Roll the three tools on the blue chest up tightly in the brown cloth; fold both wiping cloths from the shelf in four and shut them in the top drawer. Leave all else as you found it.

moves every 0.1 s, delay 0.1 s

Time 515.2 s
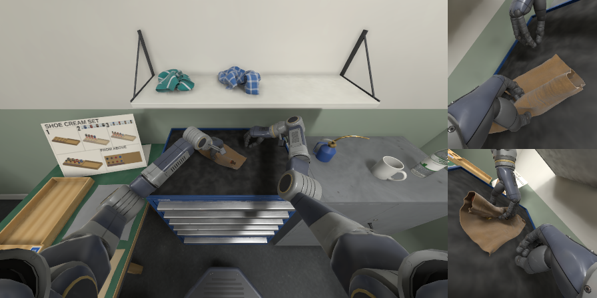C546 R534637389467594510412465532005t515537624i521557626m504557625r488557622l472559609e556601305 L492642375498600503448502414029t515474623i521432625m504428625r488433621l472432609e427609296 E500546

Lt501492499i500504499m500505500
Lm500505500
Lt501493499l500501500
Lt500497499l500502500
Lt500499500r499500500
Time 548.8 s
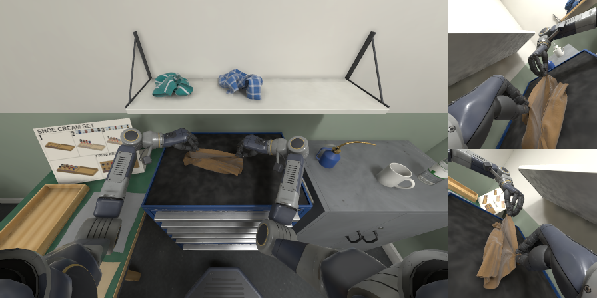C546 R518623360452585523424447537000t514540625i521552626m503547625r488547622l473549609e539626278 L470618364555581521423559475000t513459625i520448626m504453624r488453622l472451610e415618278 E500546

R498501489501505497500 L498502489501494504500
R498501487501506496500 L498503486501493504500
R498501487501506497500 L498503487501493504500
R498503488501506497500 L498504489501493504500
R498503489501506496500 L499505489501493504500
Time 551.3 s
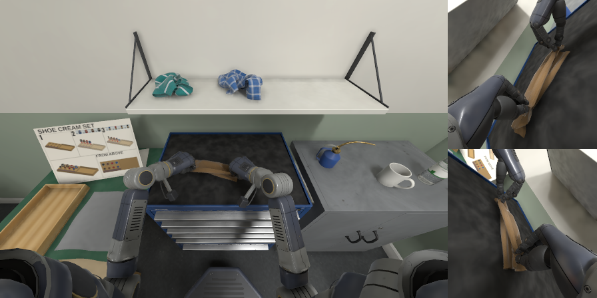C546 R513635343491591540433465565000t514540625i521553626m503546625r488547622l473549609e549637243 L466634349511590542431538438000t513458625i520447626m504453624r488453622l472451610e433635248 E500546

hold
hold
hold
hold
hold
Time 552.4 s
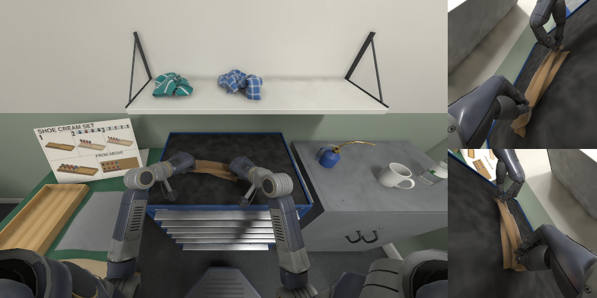C546 R513635343491591540433465565000t514540625i521553626m503546625r488547622l473549609e549637243 L466634349511590542431538438000t513458625i520447626m504453624r488453622l472451610e433635248 E500546

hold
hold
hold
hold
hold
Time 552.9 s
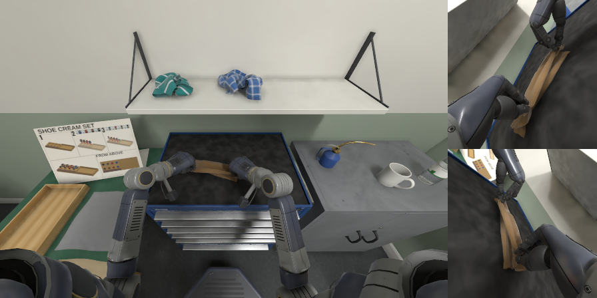C546 R513635343491591540433465565000t514540625i521553626m503547625r488547622l473549609e549637243 L466634349511590542431538438000t514458625i520447626m504453624r488453622l472451610e433635248 E500546

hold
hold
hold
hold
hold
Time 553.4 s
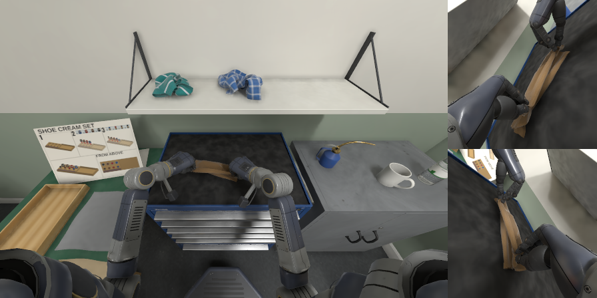C546 R513635343491591540433465565000t514540625i521553626m503547625r488547622l473549609e549637243 L466634349511590542431538438000t514458625i520447626m504453624r488453622l472451610e433635248 E500546

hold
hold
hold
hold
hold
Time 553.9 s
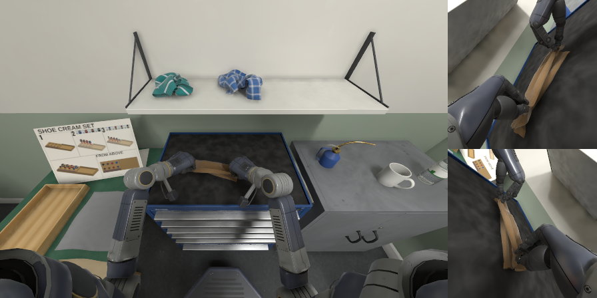C546 R513635343491591540433465565000t514540625i521553626m503547625r488547622l473549609e549637243 L466634349511590542431538438000t514458625i520447626m504453624r488453622l472451610e433635248 E500546

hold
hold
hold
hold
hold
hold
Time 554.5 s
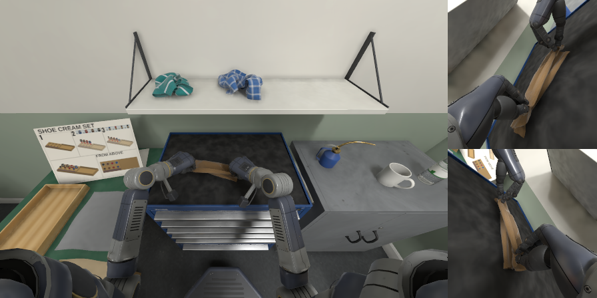C546 R513635343491591540433465565000t514540625i521553626m503546625r488547622l473549609e549637243 L466634349511590542431538438000t514458625i520447626m504453624r488453622l472451610e433635248 E500546

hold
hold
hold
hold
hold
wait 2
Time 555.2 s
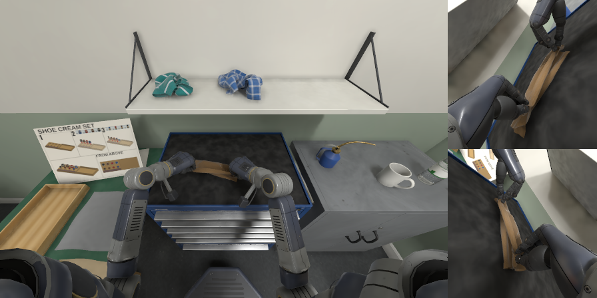C546 R513635343491591540433465565000t514540625i521553626m503547625r488547622l473549609e549637243 L466634349511590542431538438000t513458625i520447626m504453624r488453622l472451610e433635248 E500546

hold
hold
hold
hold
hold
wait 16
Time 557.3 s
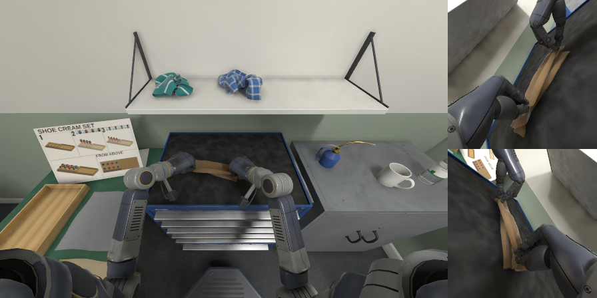C546 R513635343491591540433465565000t514540625i521553626m503547625r488547622l473549609e549637243 L466634349511590542431538438000t513458625i520447626m504453624r488453622l472451610e433635248 E500546

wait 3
R503494503499497502500 L500492502500504498500
R505488508499494505500 L501485504500507496500
R506487511499493507500 L501483506499509494500
R506487511499492507500 L501483508499510493500
R506488512499492507500 L502484508499510494500
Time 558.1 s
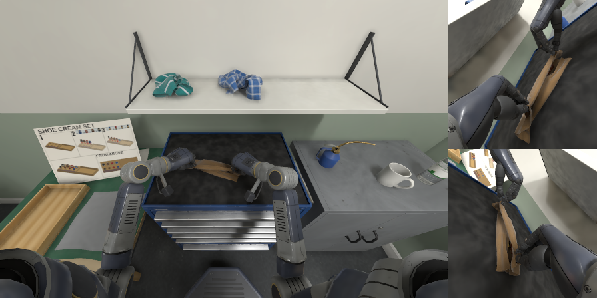C546 R514630347481591537430461560000t514540625i521553626m503546625r488547622l473549609e544636252 L467628352522589540428542445000t513458625i520447626m504453624r488453622l472451610e425632255 E500546

R506489513499492507500e486493527 L502486509500509494500
R505491514499493506500e487492527 L502489510500509493500
R505493515499493505500 L502491512499510494500
R505495515499494504500 L504492514499509496500
R504495516499495503500 L504493516499507497500
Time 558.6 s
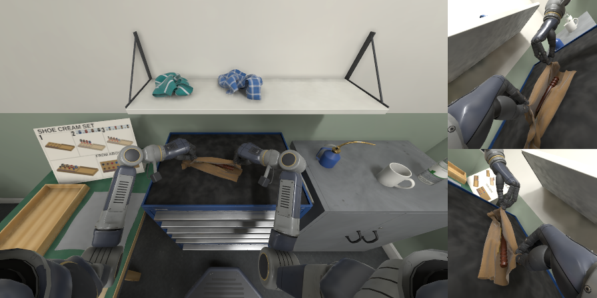C546 R517625355466589532427454550000t514540625i521553626m503546625r488547622l473549609e539631266 L469622358538586533424549458000t513458625i520447626m504453624r488453622l472451610e417625267 E500546

R504496516499495502500 L504494517500506497500
R504497516499495502500 L504495517500506498500
R503497516498495502500 L503497517499506498500
R502498517498496502500 L503497517499505498500
R502500517499498500500 L503498517499503500500e497484520
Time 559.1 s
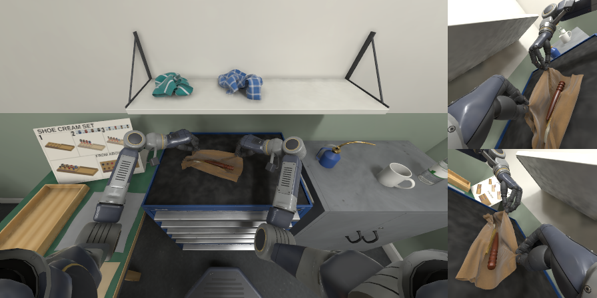C546 R518624364459588525424452545000t514540625i521553626m503546625r488547622l473549609e538625279 L470620368546585526422552466000t513458625i520447626m504453624r488453622l472451610e415617279 E500546

R501501516499499499500 L502500517499502502500
R501502515498500498500 L502502516500501503500
R501504515498500497500 L503504515499500503500
R501505515498500497500 L502506515499500504500
R500506515498500497500 L502508515499500504500
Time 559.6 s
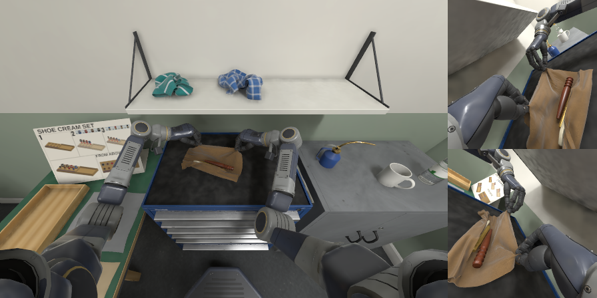C546 R518626374462590521422457545000t514540625i521553626m503546625r488547622l473549609e539619287 L472621377543587522419548467000t513458625i520447626m504453624r488453622l472451610e416610288 E500546

R501506515499500497500 L502509515499500504500
R501507514499500498500 L502509514499499504500
R500507514498500498500 L502509513499499504500
R501508514498501497500 L502510513499499504500
R501508514499502497500 L502510513499498504500
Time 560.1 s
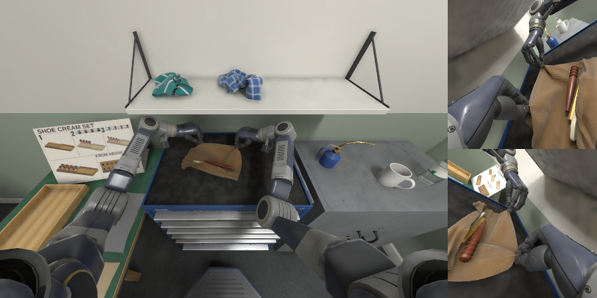C546 R518630382466593517420462546000t514540625i521553626m503547625r488547622l473549609e541614294 L472627386536591520416541466000t513458625i520447626m504453624r488453622l472451610e419604296 E500546

R501509513499502498500 L501511512498497504500
R501509512498502498500 L501512510498497504500
R500509512498502497500 L502513509499497504500
R500510512498502497500 L501514509499496504500
R501511511499502498500 L501514509498496504500
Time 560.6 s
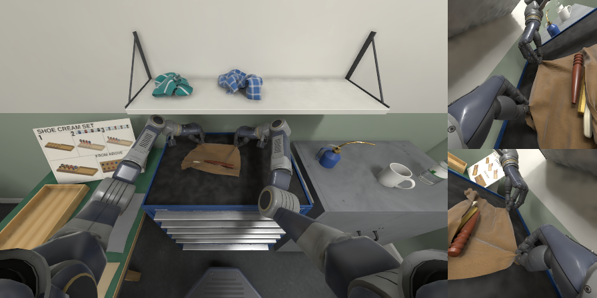C546 R518636390472595514420468551000t514540625i521553626m503547625r488547622l473549609e542608299 L472635393528594519415534460000t513458625i520447626m504453624r488453622l472451610e424601300 E500546

R501511511499502498500 L501515508498497504500
R501511510498502498500 L502514506499497504500
R501506505 L501508503
hold
hold
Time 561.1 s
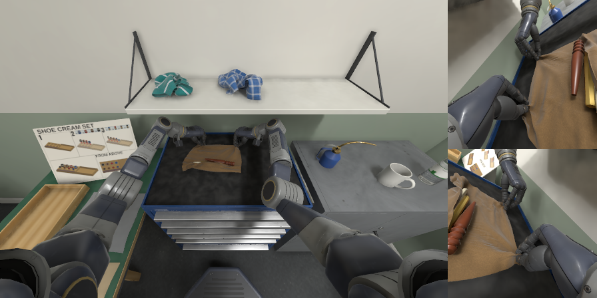C546 R519642395475596512420472554000t514540625i521553626m503547625r488547622l473549609e544605302 L472642397522596517415528455000t513458625i520447626m504453624r488453622l472451610e427599302 E500546

hold
hold
L501499498
R501498499 L501496498
R501496498501500500500 L500491496501501498500
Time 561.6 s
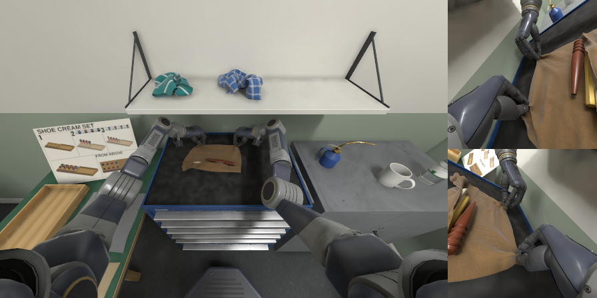C546 R519642395475596512420472554000t514540625i521553626m503547625r488547622l473549609e544605302 L472641397522596518415528455000t513458625i520447626m504453624r488453622l472451610e427599302 E500546

R501494497501500501500 L499487495502502497500
R500494496501500502500 L499486495502501496500e494499498
R500494496 L500486494502501496500
R500495496501500501500 L499487493502501497500
R501495497501500502500 L499487493502501496500
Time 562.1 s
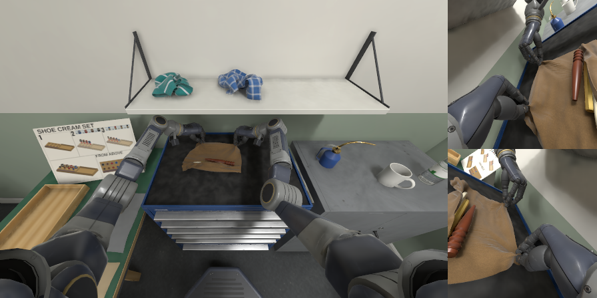C546 R519639394473595514421470553000t514540625i521553626m503547625r488547622l473549609e543606300 L472634395529594521416535458000t513458625i520447626m504453624r488453622l472451610e423601300 E500546

R501495497501500502500 L500488493502502496500
R501494497501500501500 L500488492501502496500
R501495497501500501500 L499488491501501496500
R501495497501500502500 L499489491502501497500
R501495496 L499490490502501497500
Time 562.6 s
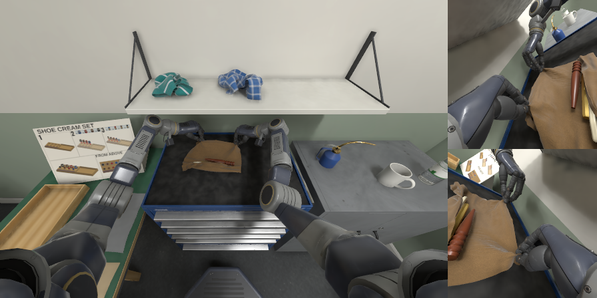C546 R519636394470594516422466553000t514540625i521553626m503547625r488547622l473549609e543607300 L472628391536590523418542462000t513458625i520447626m504453624r488453622l472451610e420604297 E500546

R501495496501500501500 L499490489501501496500
R501494497502500501500 L499490489501501496500
R501494497501500501500 L499491489502501497500
R501495497501500502500 L499491489502501497500
R502496498 L499492491501501497500
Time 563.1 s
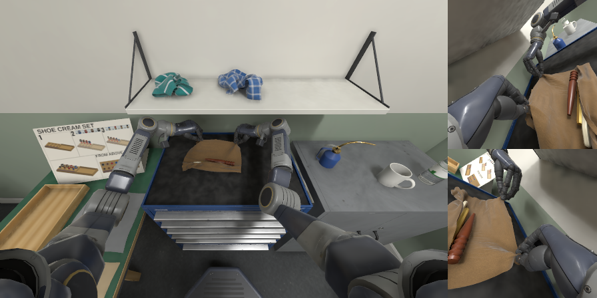C546 R519633392467593518423463552000t514540625i521553626m503547625r488547622l473549609e542609298 L472623386542587525420549465000t513458625i520447626m504453624r488453622l472451610e418608292 E500546

hold
hold
hold
hold
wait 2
R502497497e497498501 L500497496
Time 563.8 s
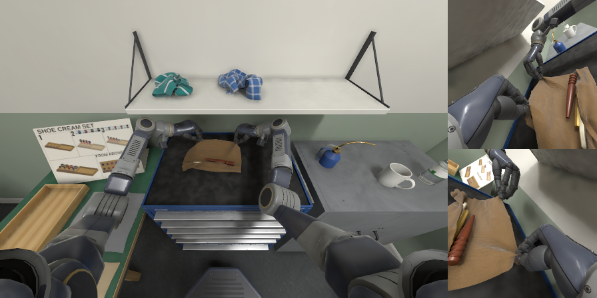C546 R519633392467593518423462552000t514540625i521553626m503547625r488547622l473549609e542609298 L472622385544586525421550465000t513458625i520447626m504453624r488453622l472451610e418608291 E500546

R502496496 L500496494501500499500
R502495496501500500500 L499496493501500498500
R502495496 L500495493501500498500
R502496495500501501500 L500495494
R502496495500501501500 L500496494501500499500
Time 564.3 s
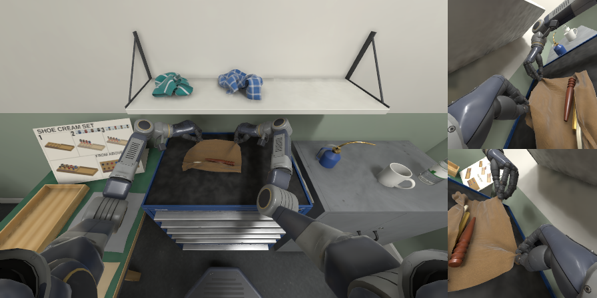C546 R519631390466592519424461552000t514540625i521553626m503547625r488547622l473549609e541610297 L472620382546585526422553466000t513458625i520447626m504453624r488453622l472451610e418610289 E500546

R502495495 L500496493501500498500
R501495496501500500500 L500495493
R501495496 L500495493500500498500e496500497
R502495495500500501500 L500496493501500498500
R502496495500500501500 L500496494
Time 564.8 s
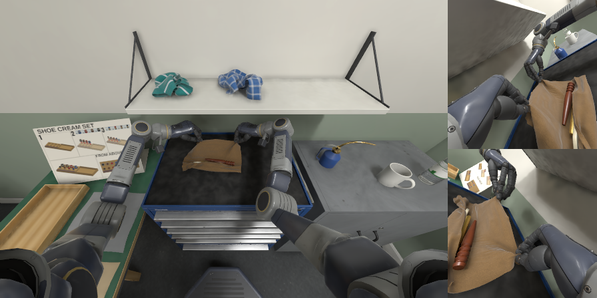C546 R519628388465592519424460551000t514540625i521553626m503547625r488547622l473549609e540611296 L472618379549583528424556466000t513458625i520447626m504453624r488453622l472451610e416612286 E500546

R501496496 L501496494501500499500
R501497497 L501497496500500499500
L500498498
hold
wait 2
R501498498501500501500 L500497497501500499500
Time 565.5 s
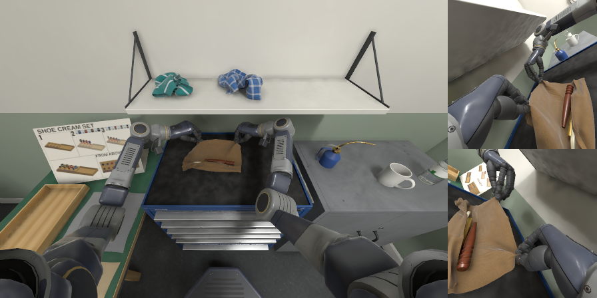C546 R519627388465591519424460551000t514540625i521553626m503547625r488547622l473549609e540611296 L472617378550582528425557467000t513458625i520447626m504453624r488453622l472451610e416613285 E500546

R501497496 L500496495501500498500
R501497495501500501500 L500495494501500498500
R501497495 L501495493501500498500
R501497496501500501500 L501495493501500498500
R501498496 L500495494501500498500
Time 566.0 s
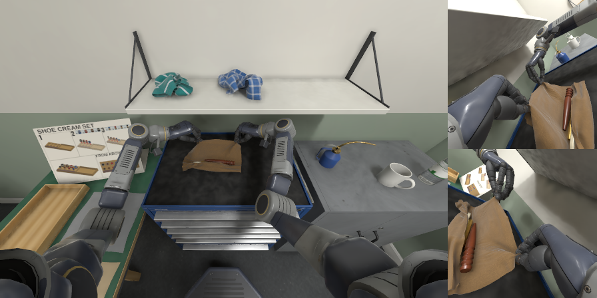C546 R519626386463591521425458551000t514540625i521553626m503547625r488547622l473549609e539613294 L473615376553580529427560468000t513458625i520447626m504453624r488453622l472451610e416615283 E500546

R501498495500500501500 L500495495501500498500
R501497495 L501495494501500498500
R501497496501500501500 L501495494501500498500
R501497496 L500495494501500498500
R501497496501500501500 L500495494501500498500
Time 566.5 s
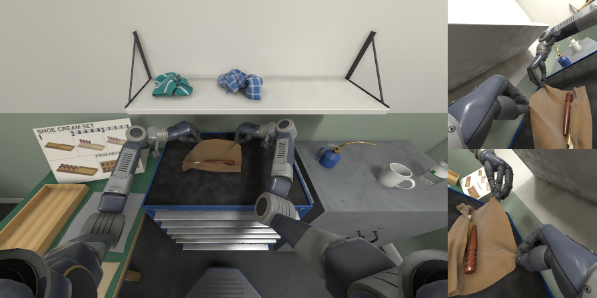C546 R518625384461590522426456550000t514540625i521553626m503547625r488547622l473549609e539614293 L473613373556577531430564469000t513458625i520447626m504453624r488453622l472451610e417617280 E500546

R501497496 L501496494501500498500
L501497496
hold
R501500498
hold
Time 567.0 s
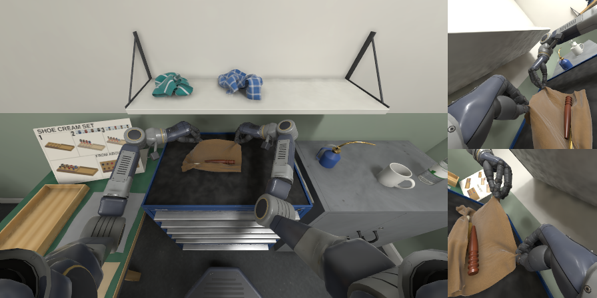C546 R518624384461589522426455550000t514540625i521553626m503547625r488547622l473549609e539615292 L473612372558575532431566469000t513458625i520447626m504453624r488453622l472451610e417618279 E500546

L500498498
R501498497501500501500 L500497496
R501496495 L500497495500500499500
R501496494501500502500 L500497494
R501496495501500502500 L500496494501500499500
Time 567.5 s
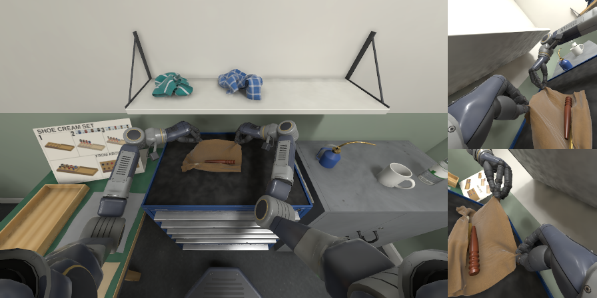C546 R518623382460589523426454549000t514540625i521553626m503547625r488547622l473549609e539616291 L473611371558575532432566469000t513458625i520447626m504453624r488453622l472451610e417619278 E500546

R501495495501500501500 L500496494
R501496494501500501500 L500496494500500499500
R501496494501500502500 L500497494500500499500
R501496495 L500496494501501499500
hold
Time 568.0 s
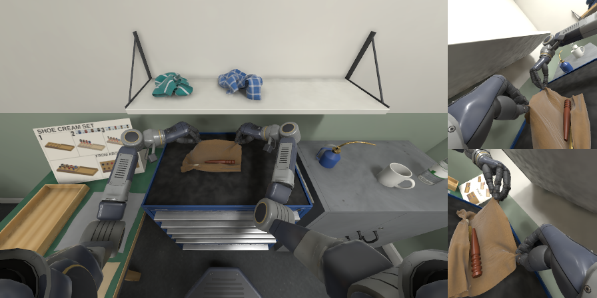C546 R518621380457587525428450548000t514540625i521553626m503547625r488547622l473549609e538617290 L473610368560573533433568470000t513458625i520447626m504453624r488453622l472451610e417620276 E500546

hold
R501499499
hold
hold
L500499498
